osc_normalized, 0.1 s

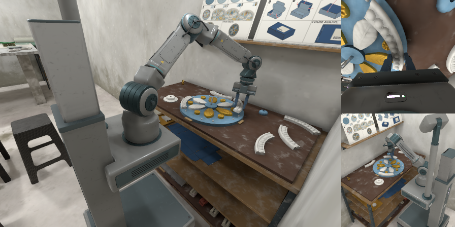R 588 -131 79, -16 -6 -99, 35 -94 0, 33. Base. Camera -199 -502 458, 55 68 -49, 78 -62 2

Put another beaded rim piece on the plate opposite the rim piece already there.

[0.001, -0.019, -0.011, 0.000, 0.000, 0.000, 0.58, 0.000, 0.000, 0.000]
